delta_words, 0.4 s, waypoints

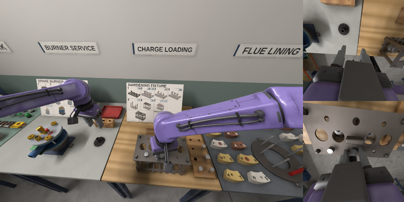R 46 463 193, 0 100 0, 98 0 19, 33. L -283 417 324, 0 100 0, 98 0 -19, 47. Base. Camera 1483, 0 63 78, 100 0 0

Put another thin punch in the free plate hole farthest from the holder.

R right 37 up 27 away 13 ccw 3 L right 0 B500500500
